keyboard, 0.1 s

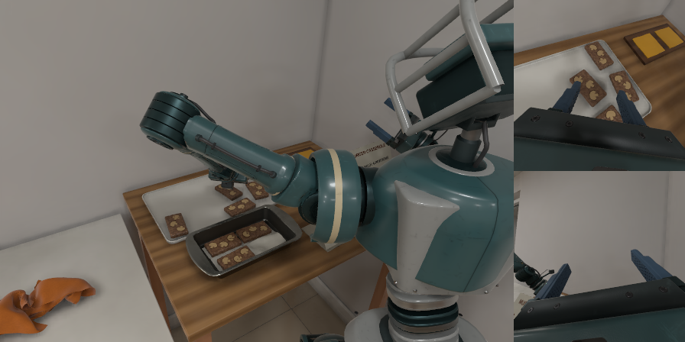R 359 356 889, -77 -45 45, 61 -28 75, 110. L -63 591 894, 8 68 73, 99 2 -12, 66. Base. Camera 678, 1 53 85, 100 -2 0

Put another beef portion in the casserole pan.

L> d2 f2 w15 i1 q4
